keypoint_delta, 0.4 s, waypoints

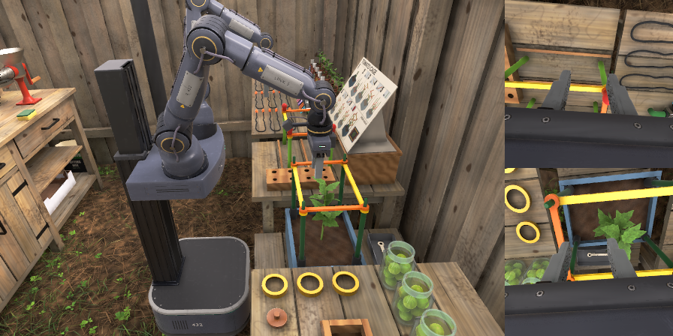R 160 532 823, 0 100 0, 0 0 100, 45. L 36 522 1478, 0 100 0, 1 0 100, 45. Base. Camera 1561, -3 53 85, 100 6 0

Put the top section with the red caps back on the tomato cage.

R497500665500499501500499501 L547520520501499499501499499 B500500500
